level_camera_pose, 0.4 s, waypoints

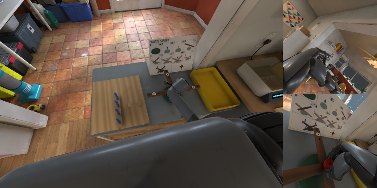R 262 677 416, -1 100 1, 51 0 86, 30, tips 17 19 123, 25 65 125, 6 66 124, -13 42 57. L -537 5 204, -10 -1 99, 97 24 10, 96, tips 17 13 122, 29 -106 123, 6 -107 125, -18 -107 121. Base. Head -13 62. Camera 777, 0 88 48, 100 0 0
R566669354499600501551500586030t500500500i500500500m500500500r500500500 L366501301490499599597524510096t500500500i500500500m500500500r500500500 B500500500 E500500

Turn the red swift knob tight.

R565669354500600501600500505016t501511498i499493498m500496499r500501499
